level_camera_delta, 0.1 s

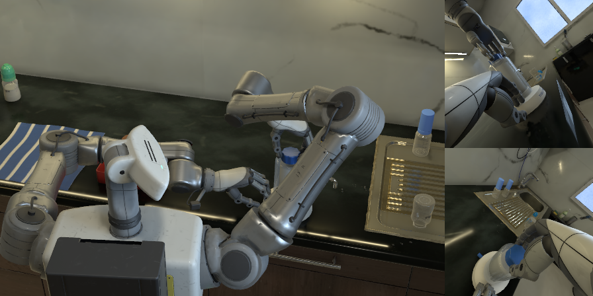R 179 1082 1494, -1 100 2, 100 1 0, 40, tips 14 22 134, 25 78 135, 6 79 135, -11 72 131. L 103 1241 1488, 66 75 5, -75 66 -5, 16, tips 16 -34 134, 25 -67 135, 8 -67 136, -11 -68 132. Base. Camera 1271, 0 58 81, 100 0 0

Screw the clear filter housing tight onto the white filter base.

R500500500499509500499t500500500i501501500m500501500r500501500 L499509499499500502485t500500500m498518493r500500500 B500500500
